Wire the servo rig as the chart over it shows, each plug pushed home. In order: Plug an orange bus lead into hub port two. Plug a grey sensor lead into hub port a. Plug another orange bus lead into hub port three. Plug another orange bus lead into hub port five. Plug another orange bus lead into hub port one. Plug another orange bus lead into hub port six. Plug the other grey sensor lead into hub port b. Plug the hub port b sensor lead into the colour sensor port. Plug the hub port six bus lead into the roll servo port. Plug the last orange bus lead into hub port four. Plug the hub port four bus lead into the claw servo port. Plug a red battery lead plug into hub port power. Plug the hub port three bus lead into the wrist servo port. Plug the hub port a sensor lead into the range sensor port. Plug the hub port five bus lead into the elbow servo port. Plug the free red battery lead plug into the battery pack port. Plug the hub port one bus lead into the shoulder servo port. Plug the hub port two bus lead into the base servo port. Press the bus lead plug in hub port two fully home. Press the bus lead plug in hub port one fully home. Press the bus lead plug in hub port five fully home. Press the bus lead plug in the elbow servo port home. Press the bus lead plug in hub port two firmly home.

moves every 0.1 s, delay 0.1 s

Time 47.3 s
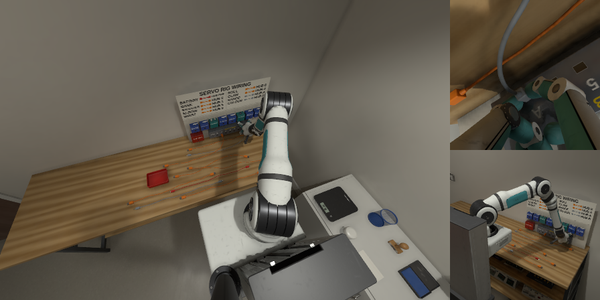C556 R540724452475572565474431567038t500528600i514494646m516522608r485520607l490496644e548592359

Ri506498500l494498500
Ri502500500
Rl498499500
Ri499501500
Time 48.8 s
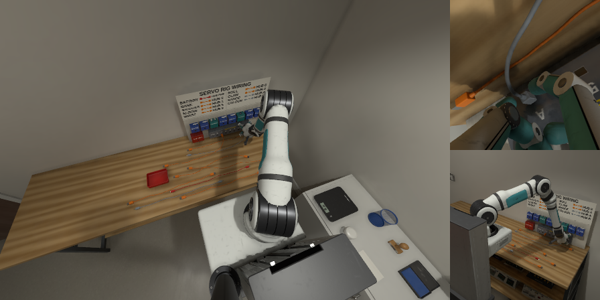C556 R541725448478574563475433570038t500528600i520493646m516522608r485520607l483494645e548589358

Rl500500501
Rl500500501
hold
Ri494502500l506502500
hold
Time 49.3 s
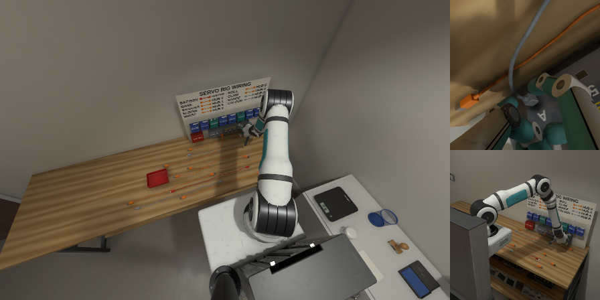C556 R541725447478575562475434571038t500528600i519494647m516522608r485520607l484495646e548589358

Ri494502500l506502500
Ri494502500l506502499
Ri494502499l503501500
Ri495502499l502501500
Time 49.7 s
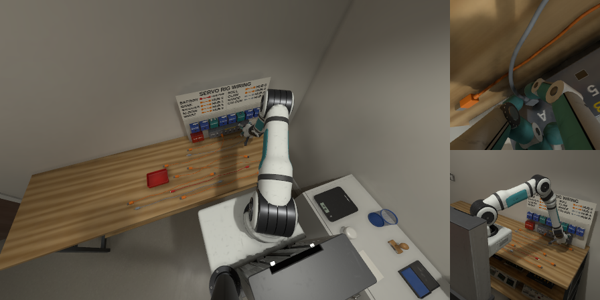C556 R541725447478575562475434571038t500528600i512496647m516522608r485520607l491497646e548589358

Ri496502499
Ri494502499l502501500
Rl503501500
Ri492503497l505502499
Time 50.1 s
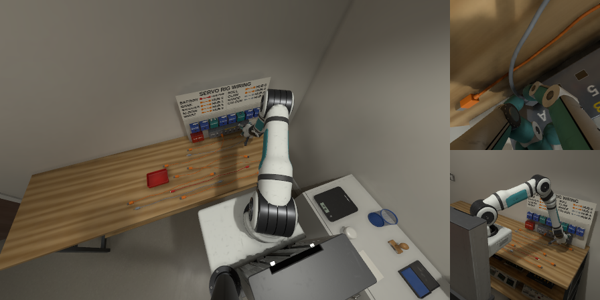C556 R541725447478575562475434571038t500528600i509497648m516522608r485520607l491497647e548589358

Ri492503495l506502497
Rl507502495
Ri495503496l505501496
hold
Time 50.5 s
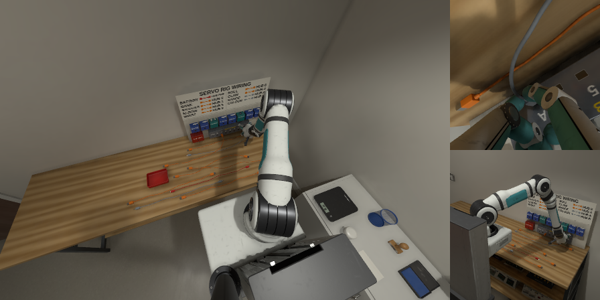C556 R541725447478575562475434571038t500528600i508498648m516522608r485520607l491498647e548589358

R499499501
R499499502
R498498504
R498498506
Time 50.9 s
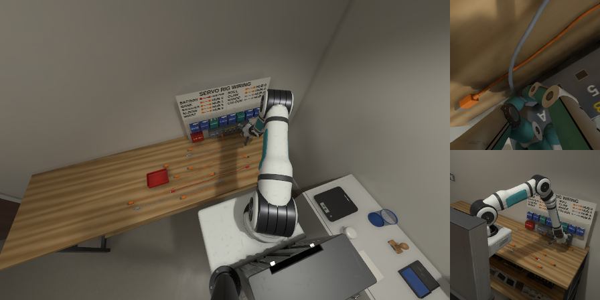C556 R541725447478576562475434571038t500528600i509497647m516522608r485520607l491497647e548589359

R497498508500501500500
R496498509
R496498509i498504498l502505499
R497498509i497508497l503508498
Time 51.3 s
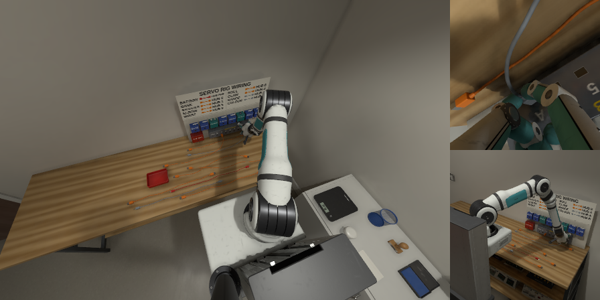C555 R540725450479576562476435572038t500528600i509494648m516522608r485520607l491494647e547590359

R497498508i496511496l504511498
Ri493512495l505512497
R497499508i494512496l506512496
Ri494512496l506512495
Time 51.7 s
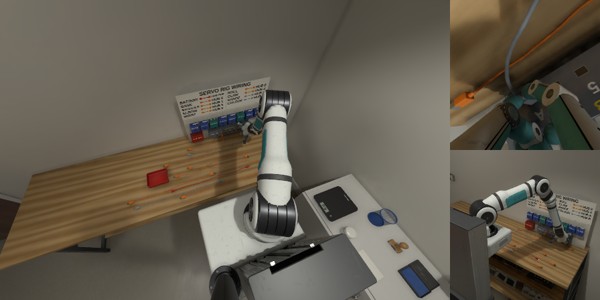C555 R540725451479576561476436572038t500528600i510495647m516522608r485520607l492495648e546590360

hold
R496498509
hold
R497498507
R497499505
R498499503
R499499501
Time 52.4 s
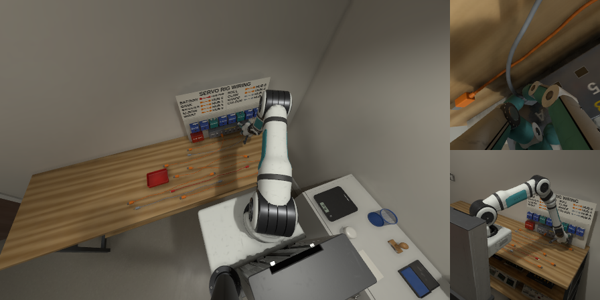C555 R540725450479576561475436572038t500528600i509497648m516522608r485520607l492497648e547590360

R500499500
R500498499
Ri498497499l501496499
Ri496493498l502493499
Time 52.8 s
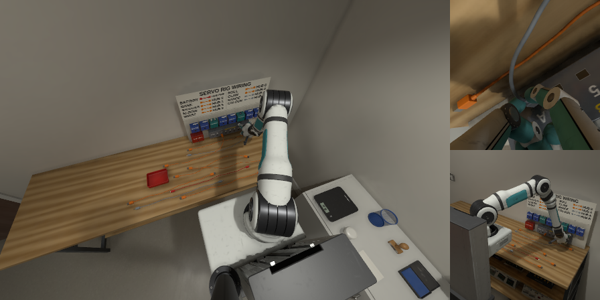C556 R541726448479576561476435572038t500528600i509501647m516522608r485520607l491501647e547590359

Ri496491498l502490499
Ri494493497l504493498
Ri493497496l506496497
Ri493503496l507503496
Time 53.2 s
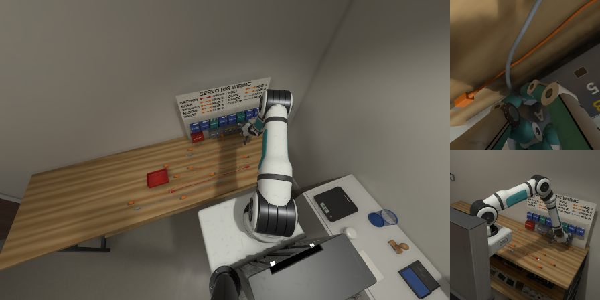C556 R540725449479576562476435572038t500528600i509493647m516522608r485520607l491492647e547590358

Ri505496500l495496500
hold
hold
Ri507500501l495500501
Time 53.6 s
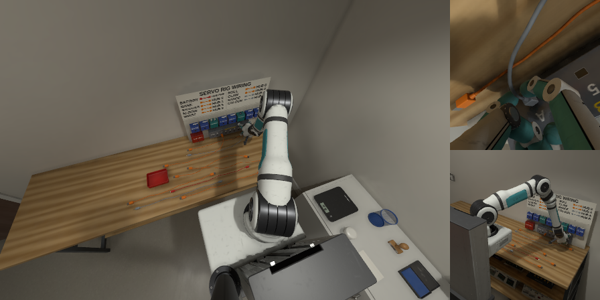C556 R540725448479576562476435572038t500528600i511489646m516522608r485520607l488489647e547590358

Ri505503500l496504500
Ri504505500l497505500
Rl498504499
hold
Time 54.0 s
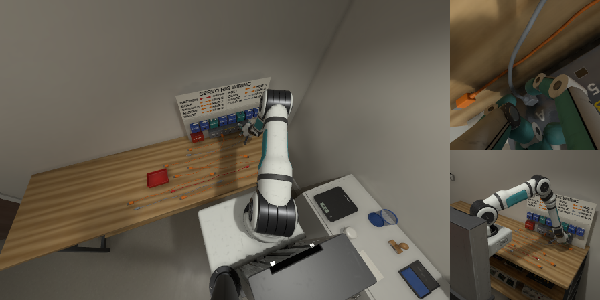C556 R541725449479576562476435572038t500528600i517493647m516522608r485520607l484492647e547590358

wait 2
R501496496
R502492493
R505486490l500501500
R508481488
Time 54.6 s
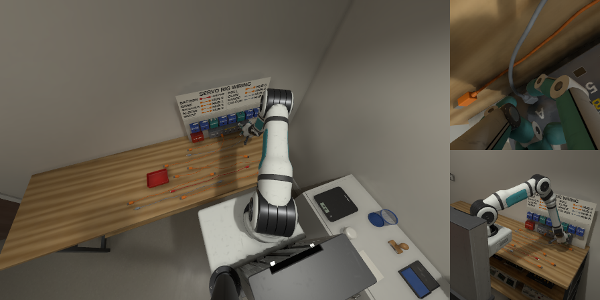C556 R541724447479576562476435572038t500528600i517494647m516522608r485520607l483494646e548588358

R515481492
R522485499
R530494509
R533502517
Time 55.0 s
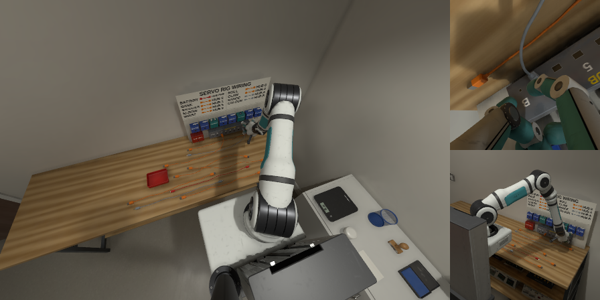C556 R547717445479576562476434571038t500528600i517494647m516522608r485520607l483495646e551582355

R529509519
R522510516
R513509509
R506506504
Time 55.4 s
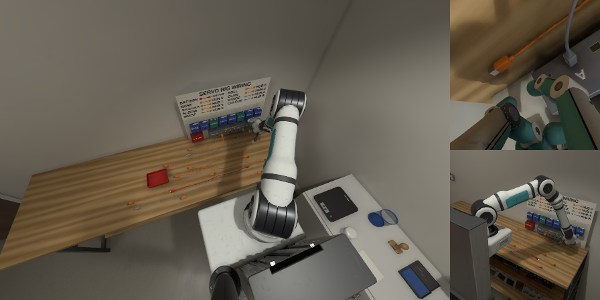C556 R558719451479576562476435572038t500528600i517494647m516522608r485520607l483495646e557589356

R502503500
hold
hold
hold
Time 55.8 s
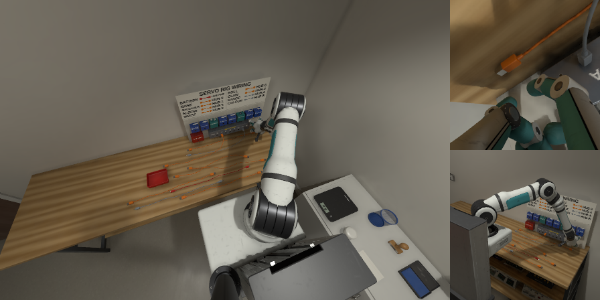C556 R561722453479576562476435572038t500528600i517494647m516522608r485520607l483495646e559592357

R498502501502500500500
R497505503503500501500
R497511506504500502500
R497514508505500502500
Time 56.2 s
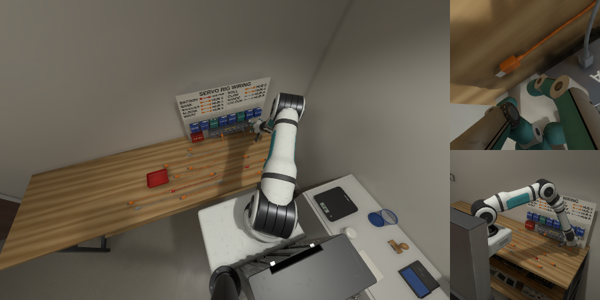C556 R560723454478574563476433570038t500528600i517494647m516522608r485520607l483495646e559593357

R497517507505500501500
R496516505504500501500
R498514502503500501500
R499509500
